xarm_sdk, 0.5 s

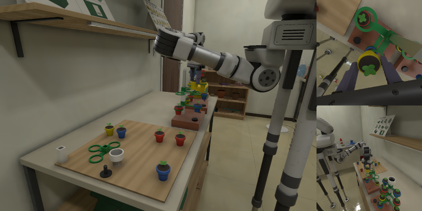R 526 -254 267, -1 0 -100, 71 -71 0, 49. Base. Camera 329 758 434, 37 -88 -30, -92 -39 1
arm.set_servo_cartesian([525.7, -254.0, 266.8, -179.9, 0.4, 45.1])
arm.set_gripper_position(376)
base.move(0.0, 0.0, 0.0)

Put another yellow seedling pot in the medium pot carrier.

arm.set_servo_cartesian([517.9, -278.3, 256.4, -179.9, 0.4, 46.6])
arm.set_gripper_position(359)
base.move(-0.2, -0.2, 0.0)
